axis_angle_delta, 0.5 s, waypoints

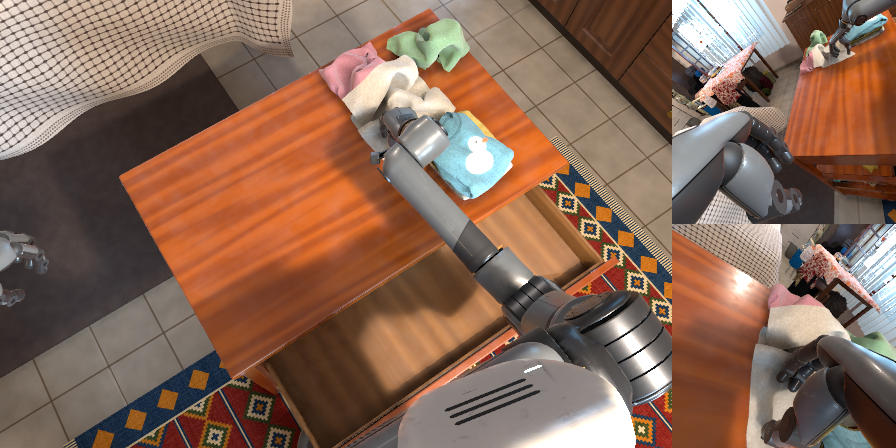R 600 -319 779, 1 -1 -100, 95 -31 1, 46, tips 17 14 124, 26 77 125, 6 77 125, -15 77 121. L 554 364 1067, 1 0 -100, -62 78 -1, 29, tips 16 -24 123, 26 -69 124, 6 -70 125, -15 -70 121. Base. Camera 143 74 1834, 32 -17 -93, -50 -87 -1

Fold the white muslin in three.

right position: -1.1 0.4 0.3; rotation: -0.35 -0.56 -0.75 0.7; gripper: 5.0; thumb: -0.1 -0.1 0.0; index: 0.0 0.2 0.0; middle: 0.0 0.3 0.0; ring: 0.0 0.3 0.0
left position: 0.0 0.0 0.0; gripper: 3.0; thumb: 0.0 0.0 0.0; index: 0.0 0.1 0.0; middle: 0.0 0.0 0.0; ring: 0.0 0.1 0.0
base: 0.0 0.0 0.0
